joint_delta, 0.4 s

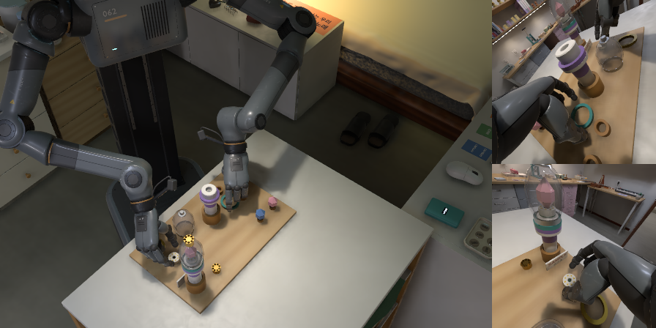R joints 27 44 -58 100 6 -63 119, 600 -137 49, 24 38 -89, 76 -64 -7, 24, tips 17 18 123, 26 74 125, 6 44 75, -13 40 67. L joints 36 55 -59 106 -147 50 -131, 498 85 39, 0 -4 -100, -95 32 -2, 42, tips 17 -7 124, 27 -86 125, 6 -44 75, -13 -40 67. Torso joints 700. Camera 1371 -289 1279, -59 28 -76, 45 89 -1

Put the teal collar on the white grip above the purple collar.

R500500500500500500500500t500500501i500500500m500500500r500500499 L499487491478494493496495t500498500i500502500m500500501r500501500
